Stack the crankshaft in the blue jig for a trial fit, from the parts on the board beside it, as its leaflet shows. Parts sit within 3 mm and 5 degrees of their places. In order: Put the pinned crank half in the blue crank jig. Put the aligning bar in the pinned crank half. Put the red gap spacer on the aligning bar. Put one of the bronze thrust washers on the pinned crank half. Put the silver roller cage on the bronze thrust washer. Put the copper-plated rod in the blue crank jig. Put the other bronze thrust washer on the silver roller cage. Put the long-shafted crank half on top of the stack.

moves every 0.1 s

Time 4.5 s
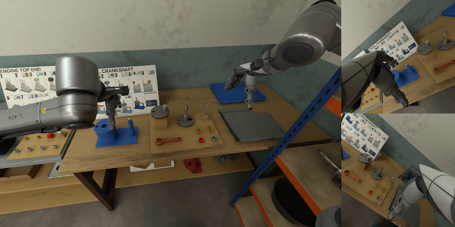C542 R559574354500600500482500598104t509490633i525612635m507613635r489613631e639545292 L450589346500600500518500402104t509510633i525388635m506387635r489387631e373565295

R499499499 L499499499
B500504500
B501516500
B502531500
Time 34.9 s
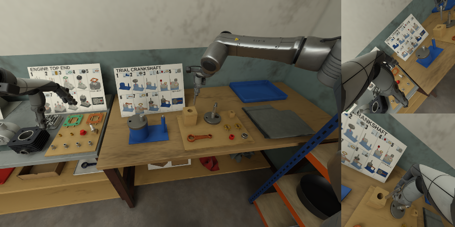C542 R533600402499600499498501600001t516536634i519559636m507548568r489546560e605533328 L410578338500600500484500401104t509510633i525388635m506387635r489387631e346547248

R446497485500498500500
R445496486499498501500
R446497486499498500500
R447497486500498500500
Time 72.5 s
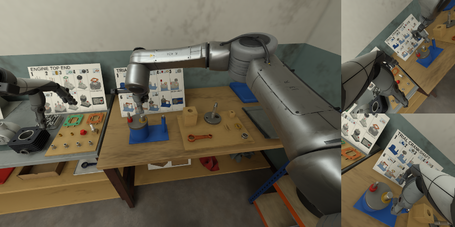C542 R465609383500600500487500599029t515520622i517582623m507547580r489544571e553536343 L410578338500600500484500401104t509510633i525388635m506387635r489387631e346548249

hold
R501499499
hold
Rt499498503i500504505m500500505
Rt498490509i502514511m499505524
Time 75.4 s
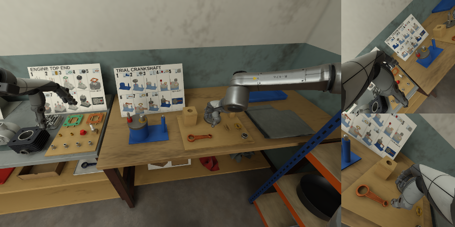C542 R553628378499600500487500599046t514520634i526584635m507581635r489543571e622537315 L410578338500600500484500401104t509510633i525388635m506387635r489387631e346548248

R555510497t500499500i500498500m500501500
R555511497
R556511496m500501500
R556511496
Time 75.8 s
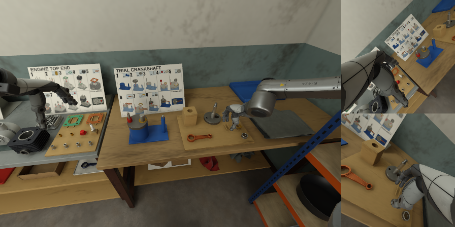C542 R577633376500600500487500599046t513520634i526582635m507582635r489543572e633536302 L410578338500600500484500401104t509510633i525388635m506387635r489387631e346548248

R555511496
R553510497
R550511497
R534514498
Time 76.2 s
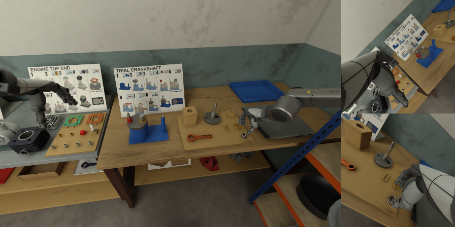C542 R597638375500600500487500599046t513520634i526582635m507582635r489543572e638536292 L409578338500600500484500401104t509510633i525388635m506387635r489387631e345548249

R518515498
R507510498
hold
hold
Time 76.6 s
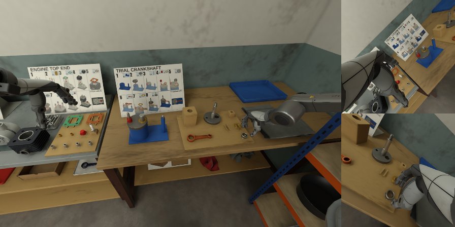C542 R602642375499600500487500599046t513520634i526582635m507582635r489543572e639537291 L409578338500600500484500401104t509510633i525388635m506387635r489387631e345548248

hold
R499499499
hold
R498499500
hold
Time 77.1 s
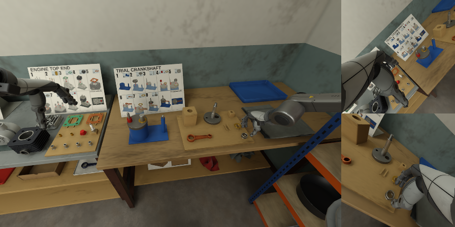C542 R601642375499600500488500599046t513520634i526582635m507582635r489543572e639537292 L409578338500600500484500401104t509510633i525388635m506387635r489387631e345548249

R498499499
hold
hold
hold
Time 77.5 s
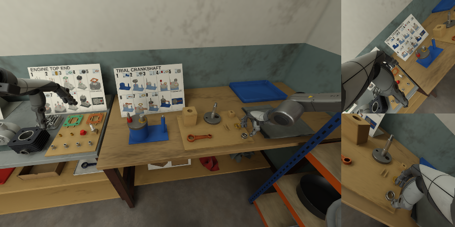C542 R601642375499600500487500599046t513520634i526582635m507582635r489543572e639537292 L409578338500600500484500401104t509510633i525388635m506387635r489387631e345548249

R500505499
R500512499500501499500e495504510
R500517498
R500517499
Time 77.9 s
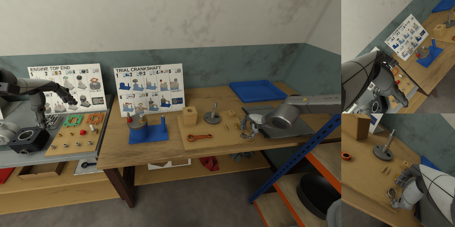C542 R601648375500600500488500599046t513520634i526582635m507582635r489543572e637539294 L409578338500600500484500401104t509510633i525388635m506387635r489387631e346548249

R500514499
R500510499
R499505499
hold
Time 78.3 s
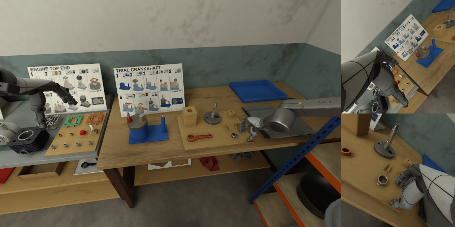C542 R601652375500600500488500599046t513520634i526582635m507582635r489543572e637542297 L409578338500600500484500401104t509510633i525388635m506387635r489387631e345548249

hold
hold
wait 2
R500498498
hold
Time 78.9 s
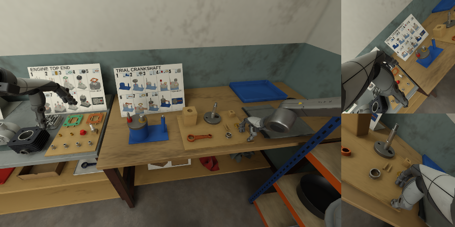C542 R601652375500600500488500599046t513520634i526582635m507582635r489543572e637541296 L409578338500600500484500401104t509510633i525388635m506387635r489387631e345548249

R500499499
hold
hold
R499494499
R499488499
